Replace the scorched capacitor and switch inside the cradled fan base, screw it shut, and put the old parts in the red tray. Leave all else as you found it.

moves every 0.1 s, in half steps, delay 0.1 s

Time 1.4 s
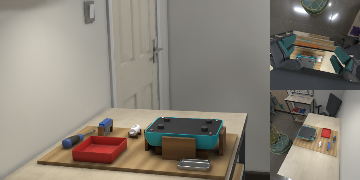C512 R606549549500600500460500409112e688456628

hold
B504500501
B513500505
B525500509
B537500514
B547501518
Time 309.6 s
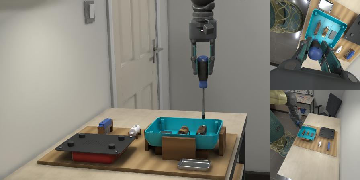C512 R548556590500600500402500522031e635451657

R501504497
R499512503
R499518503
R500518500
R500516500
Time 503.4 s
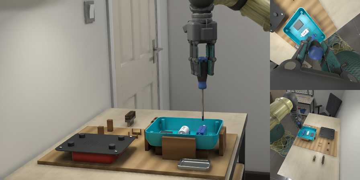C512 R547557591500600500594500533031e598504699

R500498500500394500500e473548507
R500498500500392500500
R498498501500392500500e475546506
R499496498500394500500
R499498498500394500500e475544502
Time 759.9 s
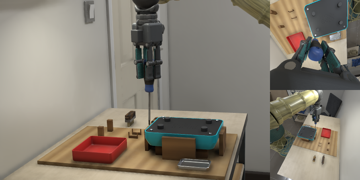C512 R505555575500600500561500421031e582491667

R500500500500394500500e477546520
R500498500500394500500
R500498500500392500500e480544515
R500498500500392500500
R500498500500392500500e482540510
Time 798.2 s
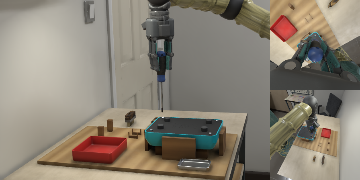C512 R516554608500600500591500542031e592512700

R502496499500394500500
R500498500502396499500e484532503
R499496498501396502500
R499498498500406500500e486530502
R500498500500442500500
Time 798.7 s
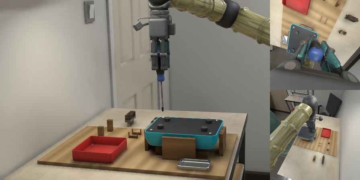C512 R516553609499600500516500599031e589520701

R500502500500480500500
hold
hold
R500506500e502494499
R498514501e506488500
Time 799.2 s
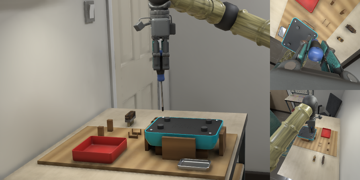C512 R516554609499600500499500600031e588523701

R498516501e506486498
R499516498e506488500
R500516500e504494501
R500514500
R500508500500500500500
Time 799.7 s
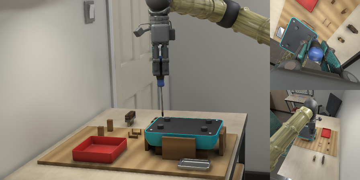C512 R516558609500600500499500600031e589520702

R500506500500506500500
R500506500502542499500
R500506500502582499500e510478497
R502506499500600500500
R502506499500604500500e513472496
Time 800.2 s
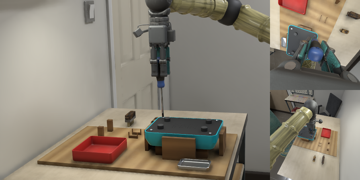C512 R516559609500600500538500592031e590518701

R502504499500604500500
R500504500500606500500e513470494
R501506497500608500500
R501506497500610500500e513466489
R501506497500608500500
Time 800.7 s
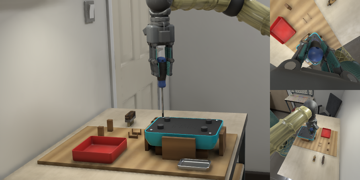C512 R517559609500600500598500518031e594509700

R501506496500608500500e515464487
R501506496500610500500
R499506496502608499500e515460481
R499506496502608499500e515462481
R499506498500608500500
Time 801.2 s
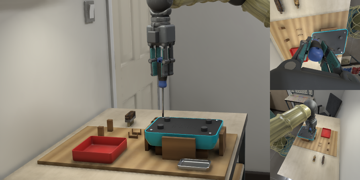C512 R517559608500600500568500426031e599498696

R499506498501608502500e518456477
R499506498503610501500
R499506496502612499500e517454467
R497506499500612500500
R499506498500614500500e519450462
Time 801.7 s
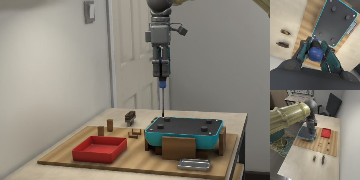C512 R517559608500600500482500402031e604486689

R499506498500614500500
R499506498502614499500e520448452
R497506499502614499500
R498504501502616499500e521448441
R500504500502616499500
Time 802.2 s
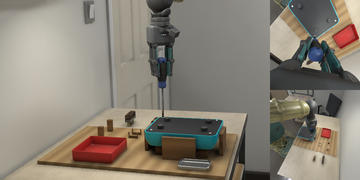C512 R517559608500600500405500469031e610472677

R501504502502618499500e525444427
R501504502502608499500e521452428
R500504500502566499500
R500504500502522499500
hold
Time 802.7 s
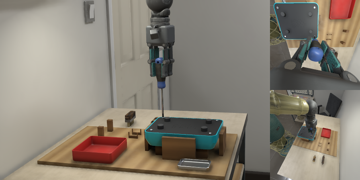C512 R516559608500600499419500559031e615461661

hold
R502492499
R501482497503490501500
R501482497503450501500e493518532
R500490500502406499500e478542564
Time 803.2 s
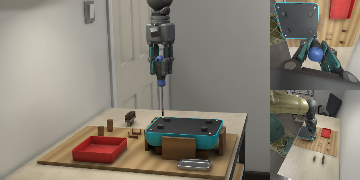C512 R517558608500600500418500557031e616460661

R497500503499386498500e471554574
R498500501499382498500e472558570
R501496497500384500500
R499496498500386500500e477552552
R499498498500386500500e474554550
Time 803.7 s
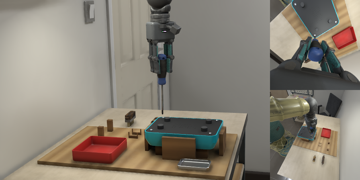C512 R517556608500600501412500452031e610473678

R498500501500388500500
R500498500500388500500e477552539
R501496497500386500500
R500498500500390500500e478550530
R500498500500392500500
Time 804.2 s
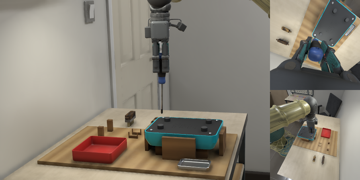C512 R516556608499600500489500401031e604487689

R500498500502392499500e478546524
R500498500502392499500
R499500498500394500500e481542519
R501498497500392500500
R500498500500392500500e482540516
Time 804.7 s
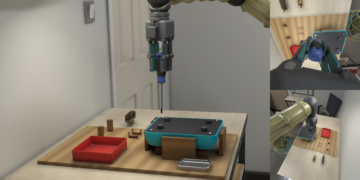C512 R516555608500600500585500447031e598499696

R500496500500392500500
R500498500500394500500e481540512
R501498497500394500500
R499500498500392500500e482538508
R500498500500392500500
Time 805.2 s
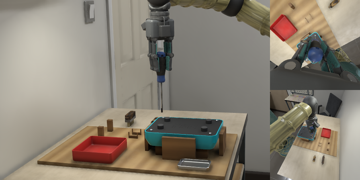C512 R516554609500600500590500544030e594509699

R500498500500392500500e483538507
R500496500500394500500
R499498498500396500500e484532503
R499498498501410502500
R502500499501450502500
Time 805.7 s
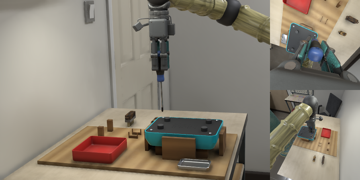C512 R516554609500600500521500598030e590518701

hold
R500498500500498500500
hold
hold
R501506497
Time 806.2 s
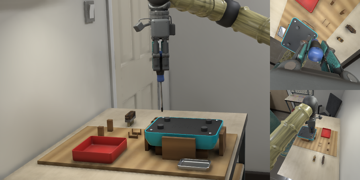C512 R516554609499600500498500600030e589520701

R501514497
R499518498e497512503
R500518500e497512503
R500516500e497512503
R502512499
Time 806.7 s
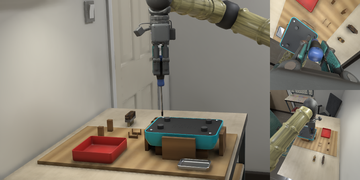C512 R516558609499600500499500600030e589521702

R502510499
R500508500500508500500
R499508498500544500500
R499508498499582498500e508480498
R499508498500598500500e510478497
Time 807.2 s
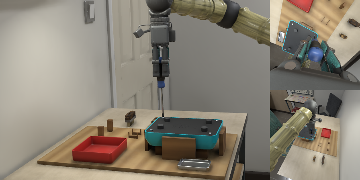C512 R516559609500600500521500598031e589521702

R499508498500602500500e511474496
R499508498500606500500e513472496
R501508497500608500500e515470495
R501508497500608500500e515468493
R499508498500608500500e515466493
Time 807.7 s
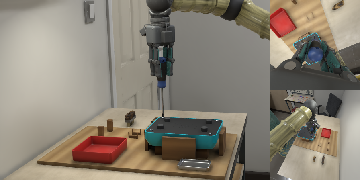C512 R517559609500600501593500538031e592513700

R499508498500608500500e514466491
R499508498500610500500e515464489
R499508496500608500500e517462486
R499508496500608500500e516462484
R499508496500610500500e515460482
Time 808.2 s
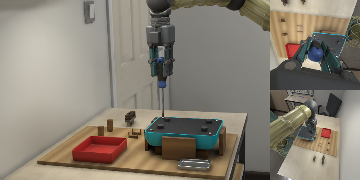C512 R517559608500600500581500442031e596503697

R499508498500610500500e517460482
R499508498500608500500e517460480
R499508498500610500500e515458476
R499508498500610500500e517456474
R499508498500610500500e518456471
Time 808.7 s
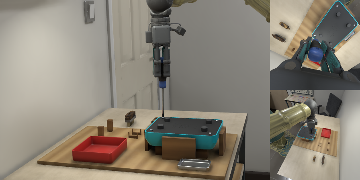C512 R517559608500600500492500400031e601492692

R499508498499610498500e519454467
R499508498499612498500e519452462
R499508498500614500500e520450458
R499508498500614500500e521448453
R500508500500616500500e521446447
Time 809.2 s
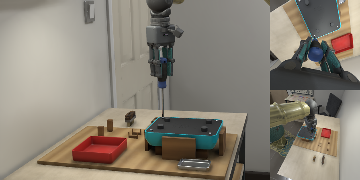C512 R517559608500600500410500456031e607479683

R498508501502618499500e523444440
R500508500502618499500e522444432
R501508502502612499500e522448430
R501508502502572499500
hold
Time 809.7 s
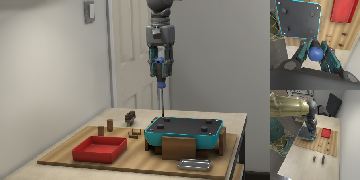C512 R516559607499600499417500555031e613464668

R501506502501504497500
hold
hold
R502494499
R502484499502492499500
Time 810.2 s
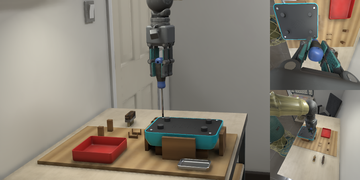C512 R516559608499600499419500559031e614463665

R500484500502450499500e493520530
R500492500500406500500e479544559
R499498503499388498500e473554567
R498498501499382498500
R499498498500384500500e475556554
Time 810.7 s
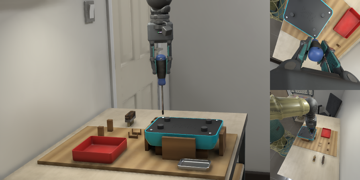C512 R516557608500600500400500504030e611470675

R501498497500386500500
R500498500500388500500e477554545
R498498501500390500500
R500498500500390500500e476550535
R499498498500392500500
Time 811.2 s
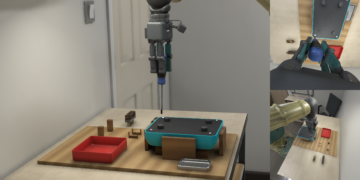C512 R516556608500600500458500409030e605484687

R500498500500392500500e479548528
R499498498500392500500
R499498498500392500500e480544521
R499498498500392500500
R500500500500392500500e480542517
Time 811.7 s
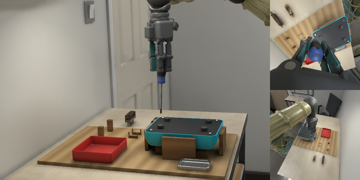C512 R516555608500600500555500416030e599496694

R500498500500392500500e480544517
R500498500500394500500
R500498500500394500500e483538512
R501498497500392500500
R500498500500392500500e482538508
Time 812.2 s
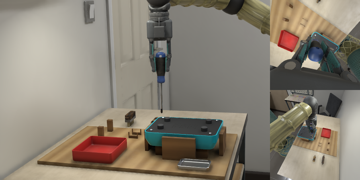C512 R516555608500600500600500503030e594507698

R500496500500394500500
R500498500500394500500e483534506
R499498498500396500500
R499498498500396500500e484532503
R500498500501396502500
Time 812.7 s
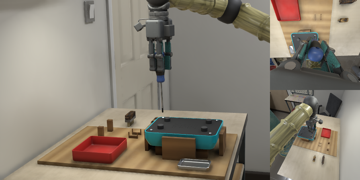C512 R516554609500600500560500580030e590516700

R500498500500406500500e489530504
R500498500500442500500
R499500498500478500500
hold
hold
